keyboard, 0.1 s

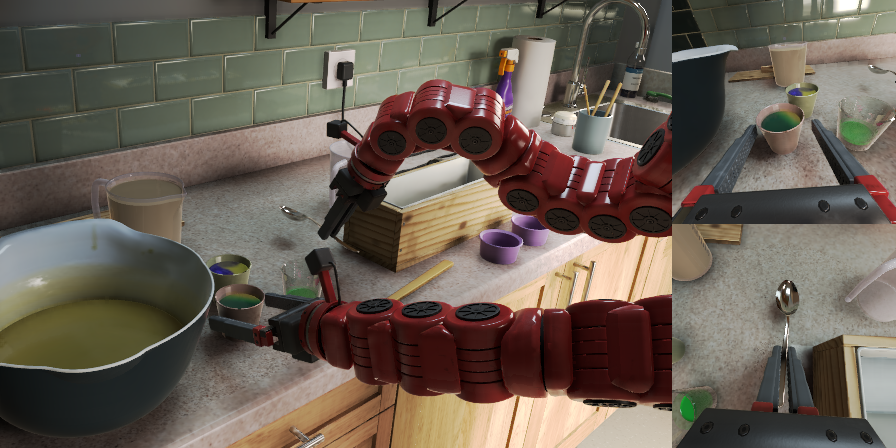R 21 455 986, -34 86 37, 73 0 68, 8. L -85 474 757, -68 30 67, 70 0 72, 80. Camera 510, 3 41 91, 100 -7 0

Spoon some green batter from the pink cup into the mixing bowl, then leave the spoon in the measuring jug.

R> a1 r5 s1 x3 L> a1 x3
